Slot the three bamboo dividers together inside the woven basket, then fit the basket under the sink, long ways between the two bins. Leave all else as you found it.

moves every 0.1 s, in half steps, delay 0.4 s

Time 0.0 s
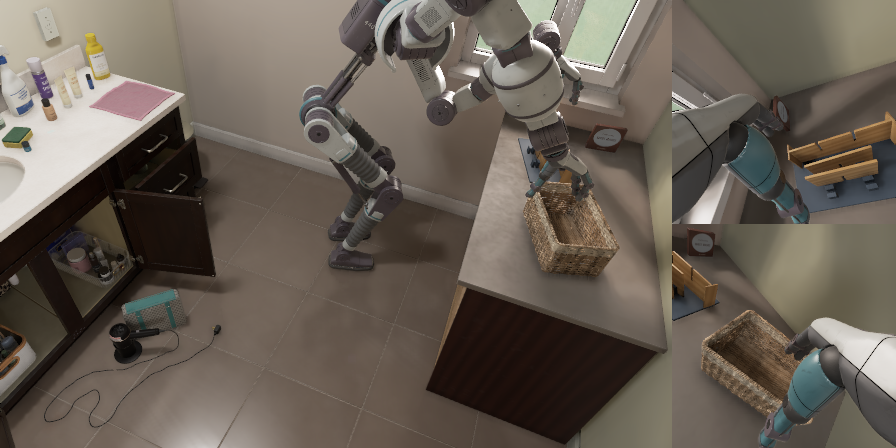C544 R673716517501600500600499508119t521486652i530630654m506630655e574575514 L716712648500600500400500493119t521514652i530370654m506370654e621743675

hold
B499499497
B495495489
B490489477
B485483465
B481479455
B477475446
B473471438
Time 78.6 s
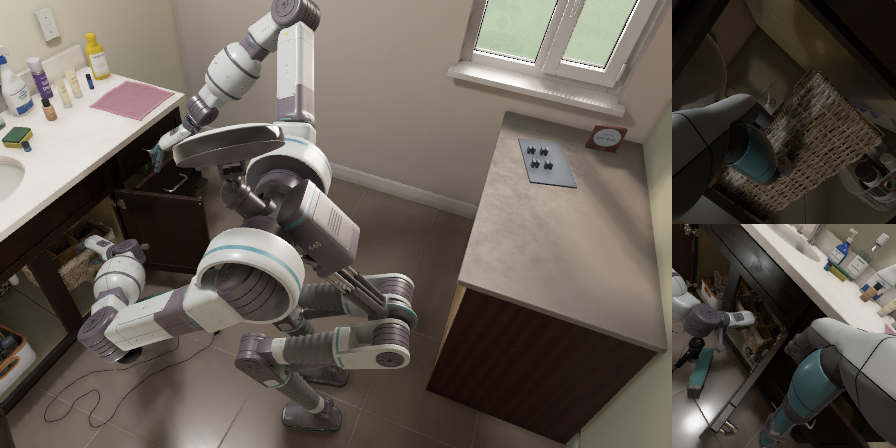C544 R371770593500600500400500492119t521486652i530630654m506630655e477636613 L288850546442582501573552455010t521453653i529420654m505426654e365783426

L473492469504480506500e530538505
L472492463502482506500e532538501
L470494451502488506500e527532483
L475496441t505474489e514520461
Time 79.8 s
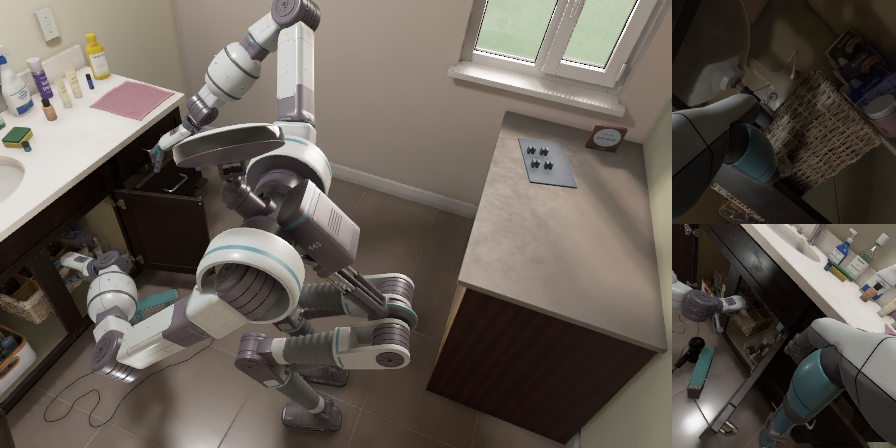C544 R371770593500600500400500492119t521486652i530630654m506630655e477636613 L275852523443582492579552468009t521452653i529420654m505426654e373794416

L502566500e514514535
L502556500e510510535
L502540500e511510529
L504528500e511510523
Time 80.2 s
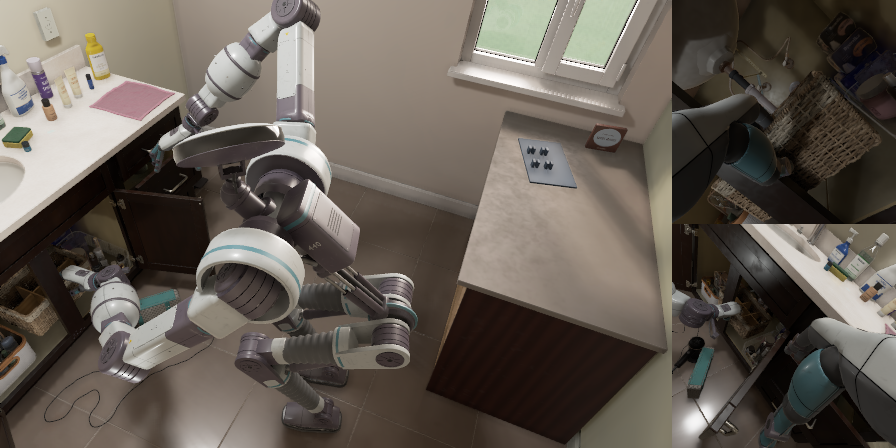C544 R371770593500600500400500492119t521486652i530630654m506630655e477636613 L274869521443582492579552468009t521453653i529419654m505426654e378799421

L502518500e507508516
L502514500e507506512
Le504506506
hold
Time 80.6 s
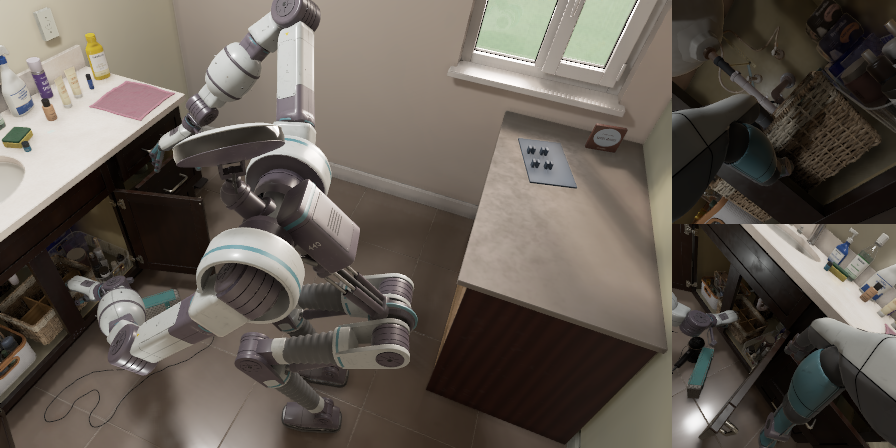C544 R371770593500600500400500492119t521486652i530630654m506630655e477636613 L274881520443582492579552468010t521453653i529419654m505426654e380800427

hold
hold
L500496500500500500500t502487496i500502500m501508496
Lt499500500i500501500m500501500
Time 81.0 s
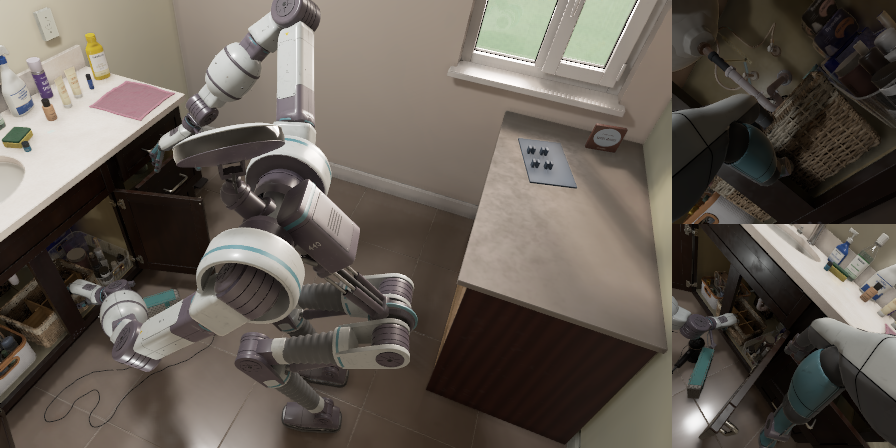C544 R371770593500600500400500492119t521486652i530630654m506630655e477636613 L274885520443581492579552468010t521453653i529419654m505426654e381801429

L502492500t500501500i500499500m500499500
hold
L502496498t500500499i500498500m500499499
L500496498i500498500m500499499
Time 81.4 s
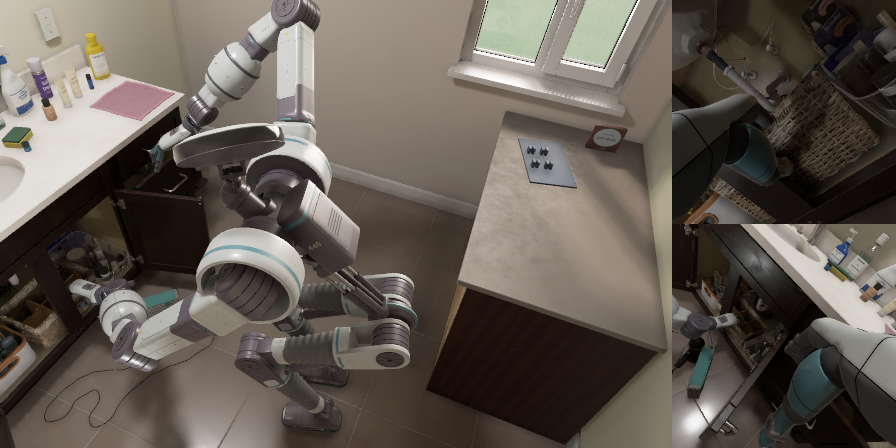C544 R371770593500600500400500492119t521486652i530630654m506630655e477636613 L274885521444582492580551468011t521454653i529420654m505426654e380801429

L500486500t500504499i500494500m500495499
L500470504t500514500i500490501m500490500
L501448512t500516501m500492501
L505430518t500509501i500496501m501496501
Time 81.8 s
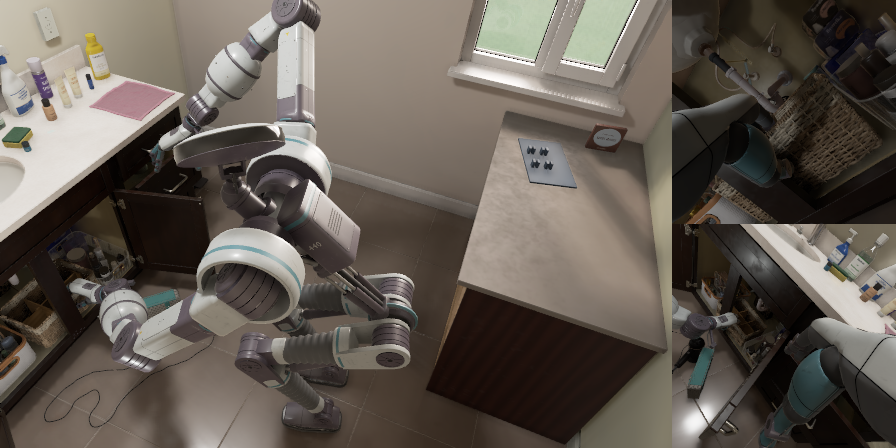C544 R371770593500600500400500492119t521486652i530630654m506630655e477636613 L274883520443582492579552468015t521456653i529418654m505424654e381801428

L519416525e483486475
L537416526i500501500e487490473
L567440513i500502500e504506462
L596472498t500499500i500503500e520522453
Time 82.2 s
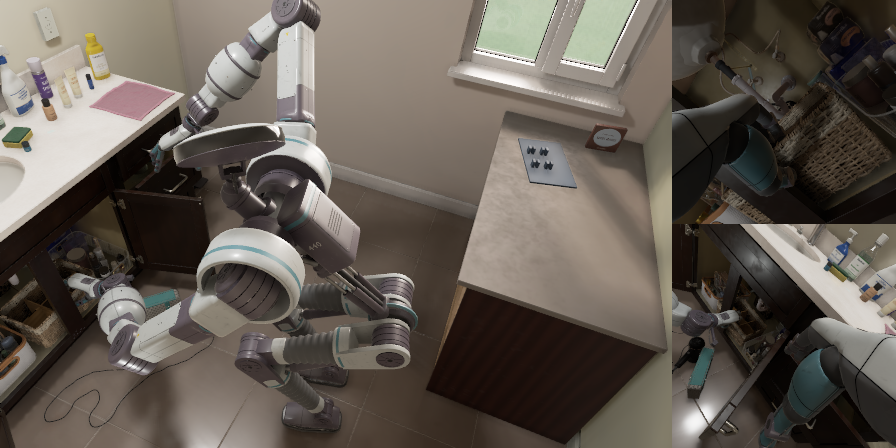C544 R371770593500600500400500492119t521486652i530630654m506630655e477636613 L274873523443581492579552468038t521470653i529408655m505415654e379800424

L611490489i500503500e528528451
L611492489i500503500e532528455
L603492489i501503500e532526463
L593494490i501503500e527522471
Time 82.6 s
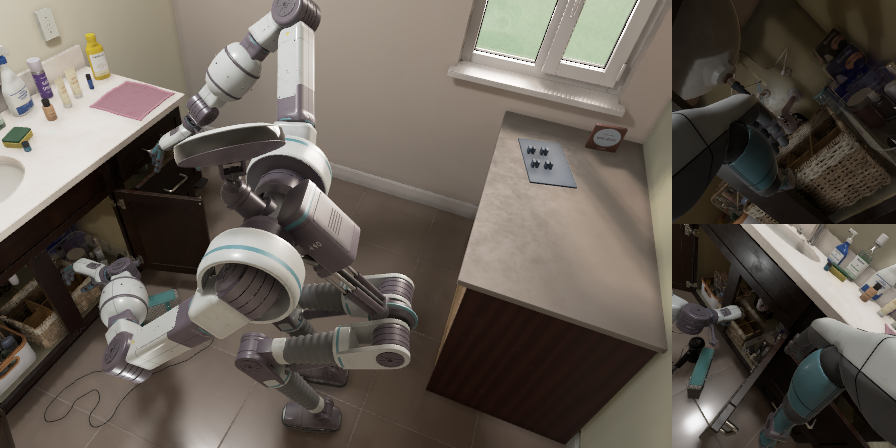C544 R371770593500600500400500492119t521486652i530630654m506630655e477636613 L288860526443582492579552468036t521469653i529410655m506415655e379800416

L568496493i500502500
L542498496
L520500499
hold
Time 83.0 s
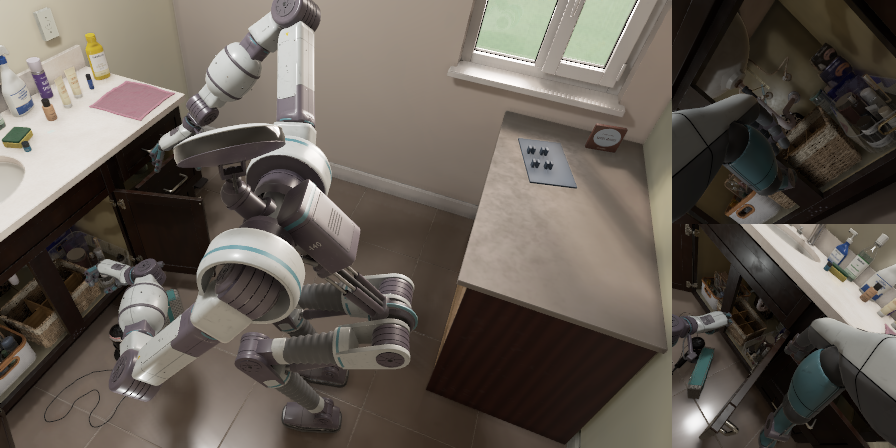C544 R371770593500600500400500492119t521486652i530630654m506630655e477636613 L307858524442581492579553468034t521469653i530414655m506415655e384805409

hold
hold
hold
hold
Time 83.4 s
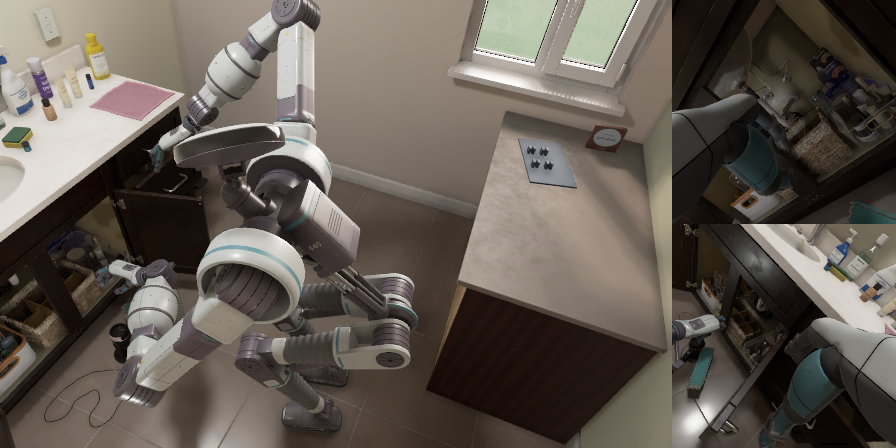C544 R371770593500600500400500492119t521486652i530630654m506630655e477636612 L315858523443581492579552468034t521469653i530415655m506415655e388807406

L500502500
L500504500
hold
hold
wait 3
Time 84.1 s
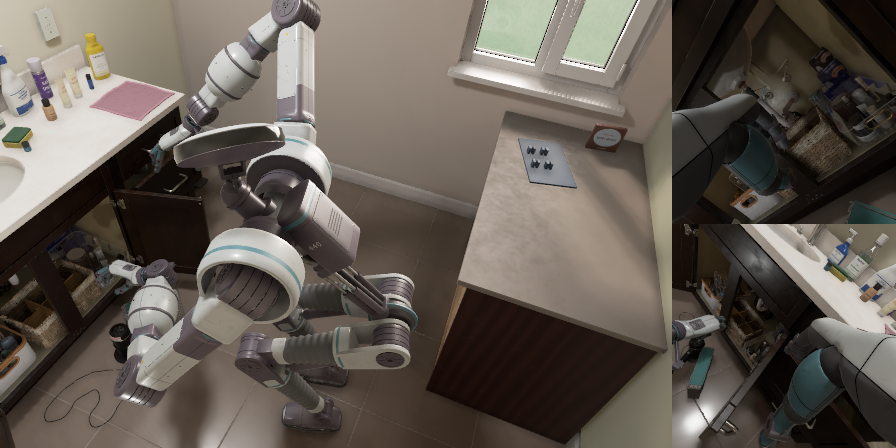C544 R371770593500600500400500492119t521486652i530630654m506630655e477636612 L315858523443582492579552468034t521469653i530415655m506415655e388807406

hold
hold
hold
hold
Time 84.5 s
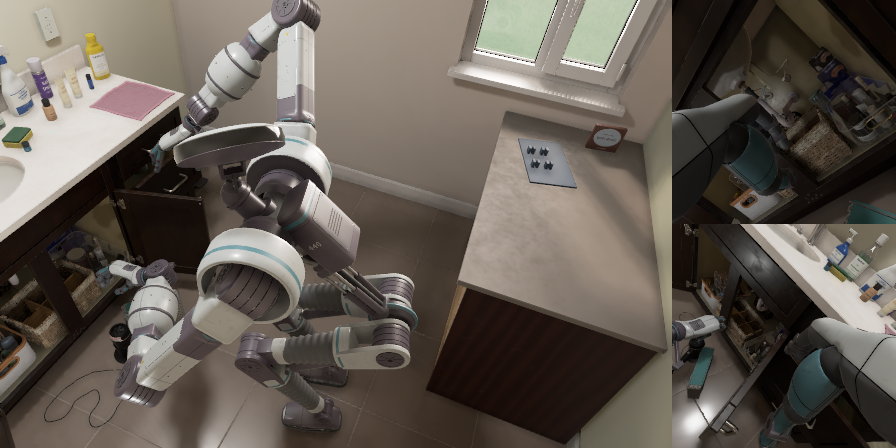C544 R371770593500600500400500492119t521486652i530630654m506630655e477636612 L315858523443582492579552468034t521469653i530415655m506415655e388807406

hold
hold
hold
hold
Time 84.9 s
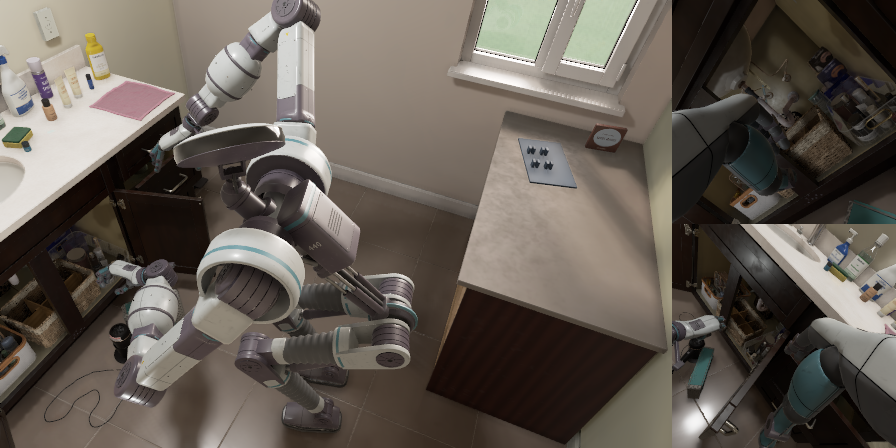C544 R371770593500600500400500492119t521486652i530630654m506630655e477636612 L315858523443582492579552468034t521469653i530415655m506415655e388807406

done
